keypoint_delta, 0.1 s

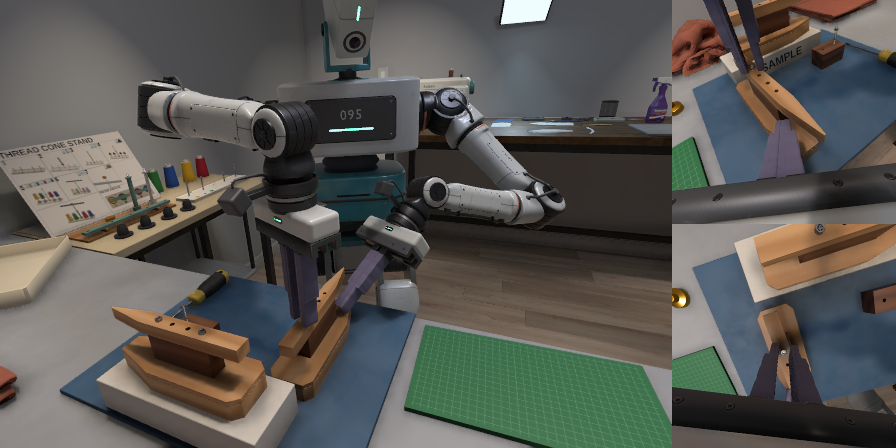R -64 314 434, -1 100 0, -66 0 75, 16. L -6 366 527, -64 59 -49, -60 1 80, 0. Camera 422, -2 38 92, 100 6 0

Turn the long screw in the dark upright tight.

R500501499511500515490500485 L500511499504507503505507503
